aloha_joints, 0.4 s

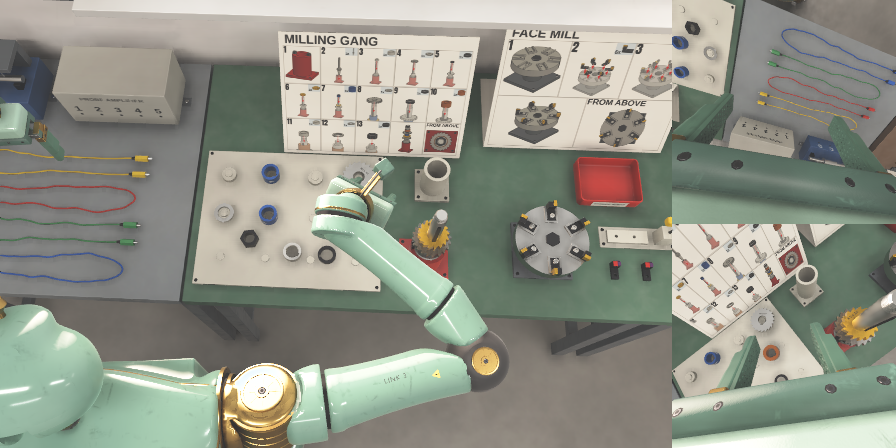R joints 72 85 -56 133 93 -110 -68, 436 -428 286, 53 -33 -78, -53 -85 -1, 59. L joints 136 28 -109 85 163 -116 91, 481 156 415, 0 0 -100, 0 100 0, 110. Torso joints 357. Base. Camera 11 -350 1301, 34 0 -94, -5 -100 -1
[2.366, 0.496, -1.907, 1.482, 2.839, -2.029, 1.585, 1.00, 1.255, 1.482, -0.975, 2.316, 1.624, -1.916, -1.186, 0.54, 0.357, 0.000, 0.000, 0.000]

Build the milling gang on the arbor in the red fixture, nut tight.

[2.361, 0.497, -1.907, 1.482, 2.834, -2.026, 1.583, 1.00, 1.203, 1.256, -1.133, 2.310, 1.405, -1.901, -1.088, 0.54, 0.358, 0.000, 0.000, 0.000]
